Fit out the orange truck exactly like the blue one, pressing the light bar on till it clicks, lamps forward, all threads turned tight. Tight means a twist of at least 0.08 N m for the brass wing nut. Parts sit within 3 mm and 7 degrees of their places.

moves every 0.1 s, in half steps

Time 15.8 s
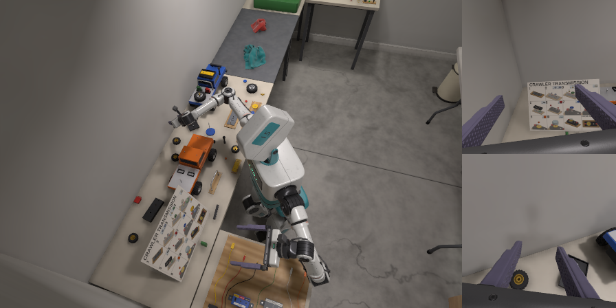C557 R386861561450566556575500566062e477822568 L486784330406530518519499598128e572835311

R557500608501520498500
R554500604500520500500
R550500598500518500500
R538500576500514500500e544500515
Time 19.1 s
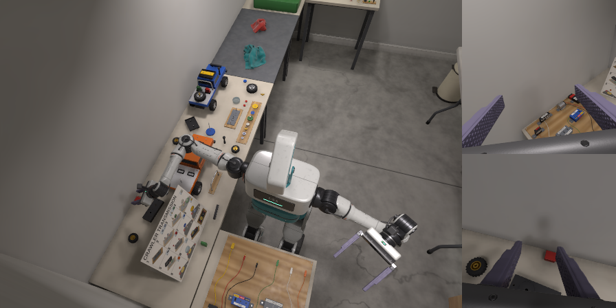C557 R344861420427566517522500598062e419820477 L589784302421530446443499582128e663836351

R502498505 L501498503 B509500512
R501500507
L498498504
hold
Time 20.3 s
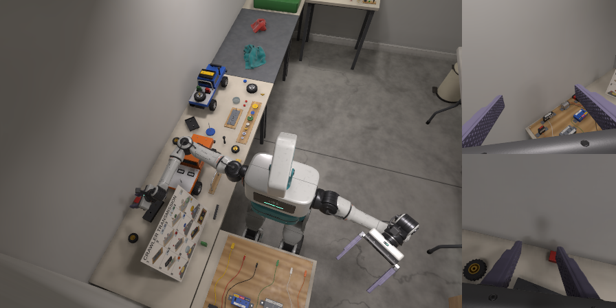C557 R340868418427566517523500597062e420819476 L591784301423530443440499580128e664835352

R469570572500514500500
R471568568500512500500
R474560563500512500500
R479544548500510500500
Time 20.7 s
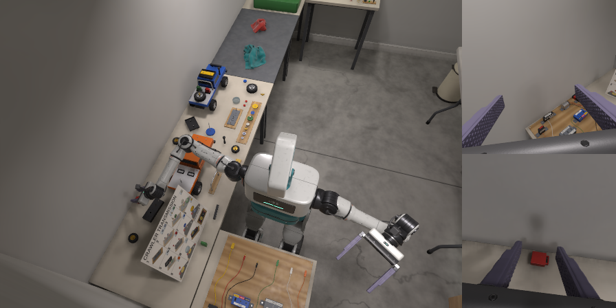C557 R333885435429566526534500594062e421818478 L591784301423530443440499580128e664835352

R488530530500506500500
R496514513
hold
hold
R500500500
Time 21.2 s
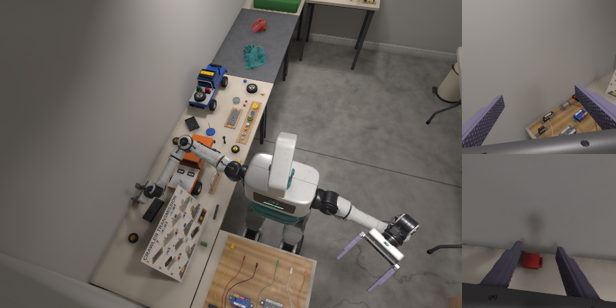C557 R331889439430566528537500593062e420818477 L591784301423530443440499580128e664835352

hold
R496508498500500500485
R487522494
R482534491500498500500
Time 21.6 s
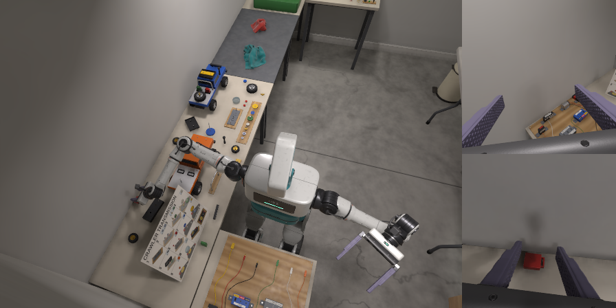C557 R330891439430566528537500593062e419818476 L591784301423530443440499580128e664835352

R479544492
R481542498
R486536502
R489530504
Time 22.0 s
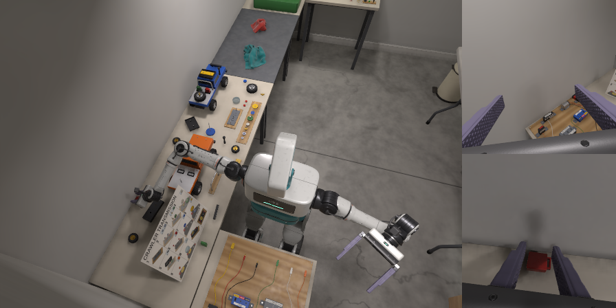C557 R326901438430566527536500593047e416820470 L591784301423530443440499580128e664835352

R492526503
R495520502
hold
hold
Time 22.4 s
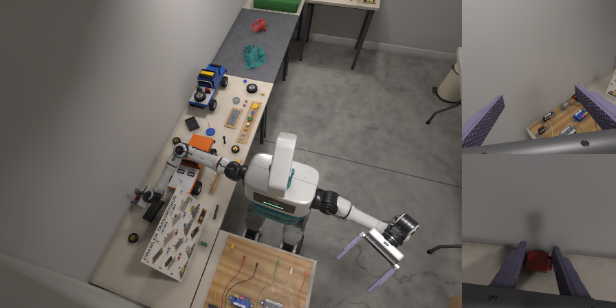C557 R325904439430566527536500593047e415821468 L591784301423530443440499580128e664835352

hold
R500500500500500500496
hold
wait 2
R500500500500500500496
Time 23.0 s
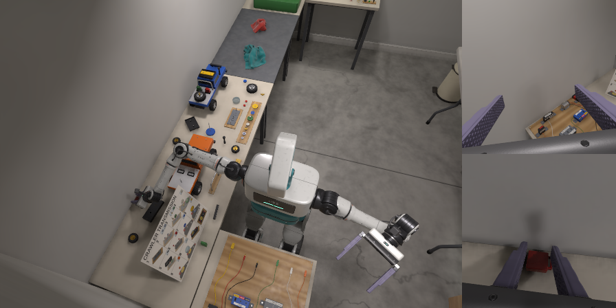C557 R325904439430566527536500593043e415821468 L591784301423530443440499580128e664835352

hold
R500500500500500500496
hold
R501502498500500500496
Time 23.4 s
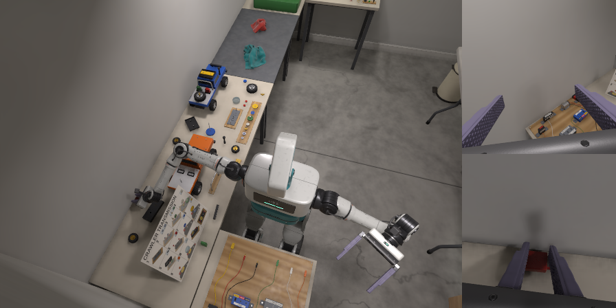C557 R325904439429566527536500593035e415821469 L591784301423530443440499580128e664835352

hold
R500502500501500498496
hold
R498502499500500500496
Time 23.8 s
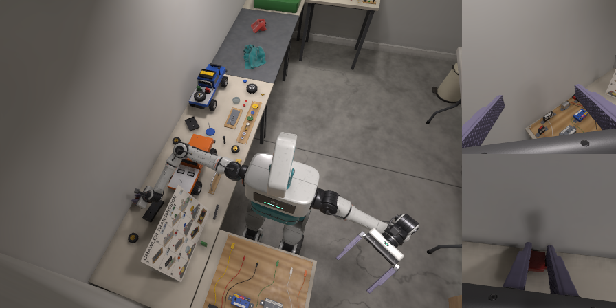C557 R325904439430566527536500593027e415821468 L592784301423530443440499580128e664835352

hold
R500502500500500500496
hold
R499502502500500500496
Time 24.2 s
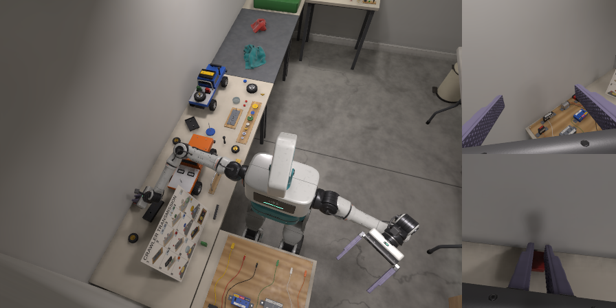C557 R325904439430566527536500593019e415821468 L591784301423530443440499580128e664835352

hold
R500502500500500500496
hold
R500502500500500500497
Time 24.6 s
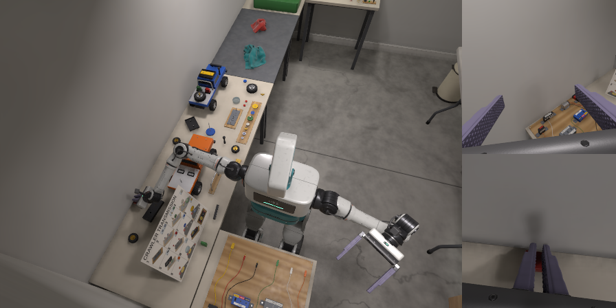C557 R325904439429565527536500593011e415821468 L591784301423530443440499580128e664835352

hold
R500502500501500498497
hold
hold
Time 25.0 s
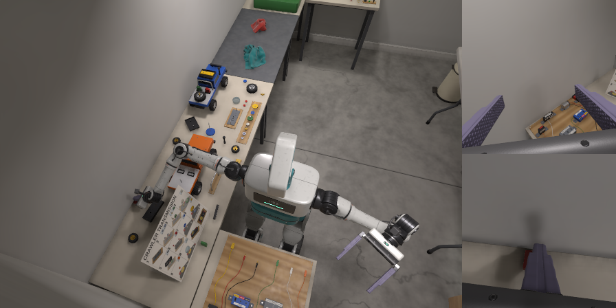C557 R325904439430565527536499593000e415821468 L591784301423530443440499580128e664835352

hold
R500494500
R498482499498498499500
R503466486497492501500
R514454462499482502500e515494529
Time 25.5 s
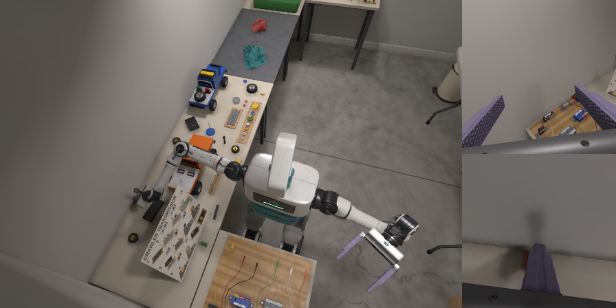C557 R325900437429566525533500594000e416820471 L591784301423530443440499580128e664835352

R523446438502470501500e519496534
R529438418500458500500
R532430407500452500500
R536428404500452500500
